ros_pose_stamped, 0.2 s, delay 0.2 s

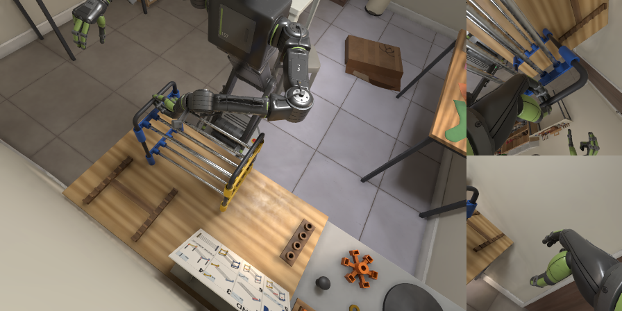R 493 -363 398, 43 0 -90, 89 17 42, 82, tips 15 -1 125, 24 95 126, 6 95 126, -10 40 66, -22 39 59. L 518 -55 339, 4 -100 -5, 2 -5 100, 11, tips 15 -34 124, 23 -60 125, 7 -60 125, -10 -43 56, -22 -42 51. Base. Camera 880 420 1037, -43 -17 -89, -55 83 11
right_pose: {position: {x: 0.4928, y: -0.3629, z: 0.3985}, orientation: {x: 0.627, y: 0.747, z: 0.142, w: 0.168}}
right_gripper: {position: 0.0819}
right_thumb: {thumb_x: 0.0151, thumb_y: -0.0014, thumb_z: 0.1246}
right_index: {index_x: 0.0236, index_y: 0.0955, index_z: 0.1256}
right_middle: {middle_x: 0.0064, middle_y: 0.0955, middle_z: 0.1255}
right_ring: {ring_x: -0.0097, ring_y: 0.0402, ring_z: 0.0656}
right_little: {little_x: -0.0215, little_y: 0.0391, little_z: 0.0593}
left_pose: {position: {x: 0.5177, y: -0.0545, z: 0.3395}, orientation: {x: 0.723, y: 0.019, z: 0.008, w: 0.690}}
left_gripper: {position: 0.0107}
left_thumb: {thumb_x: 0.0151, thumb_y: -0.0342, thumb_z: 0.1237}
left_index: {index_x: 0.0234, index_y: -0.0598, index_z: 0.1250}
left_middle: {middle_x: 0.0069, middle_y: -0.0600, middle_z: 0.1247}
left_ring: {ring_x: -0.0101, ring_y: -0.0431, ring_z: 0.0559}
left_little: {little_x: -0.0220, little_y: -0.0419, little_z: 0.0506}
base: {forward: 0.0000, left: 0.0000, turn_left: 0.000}

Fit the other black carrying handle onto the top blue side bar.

right_pose: {position: {x: 0.4928, y: -0.3626, z: 0.3986}, orientation: {x: 0.627, y: 0.747, z: 0.141, w: 0.169}}
right_gripper: {position: 0.0824}
right_thumb: {thumb_x: 0.0145, thumb_y: -0.0019, thumb_z: 0.1247}
right_index: {index_x: 0.0236, index_y: 0.0959, index_z: 0.1254}
right_middle: {middle_x: 0.0066, middle_y: 0.0951, middle_z: 0.1256}
right_ring: {ring_x: -0.0094, ring_y: 0.0400, ring_z: 0.0649}
right_little: {little_x: -0.0213, little_y: 0.0390, little_z: 0.0588}
left_pose: {position: {x: 0.5170, y: -0.0552, z: 0.3391}, orientation: {x: 0.723, y: 0.019, z: 0.008, w: 0.690}}
left_gripper: {position: 0.0268}
left_thumb: {thumb_x: 0.0150, thumb_y: -0.0234, thumb_z: 0.1242}
left_index: {index_x: 0.0229, index_y: -0.0704, index_z: 0.1251}
left_middle: {middle_x: 0.0073, middle_y: -0.0702, middle_z: 0.1250}
left_ring: {ring_x: -0.0101, ring_y: -0.0422, ring_z: 0.0578}
left_little: {little_x: -0.0218, little_y: -0.0409, little_z: 0.0525}
